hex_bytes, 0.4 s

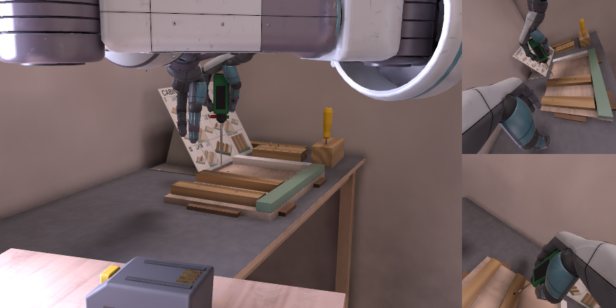R -32 168 1396, -1 100 3, -89 -3 45, 35, tips 8 27 152, 30 78 154, 8 87 155. L -88 194 1134, 0 100 0, 19 0 -98, 60, tips 21 -18 154, 29 -98 155, 6 -98 154. Base. Camera 1259, 0 21 98, 100 0 0

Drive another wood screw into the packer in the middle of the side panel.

8277FD87B800800800D42800800800800800800800800800800800800800800800803800800800800800800800800800800800800
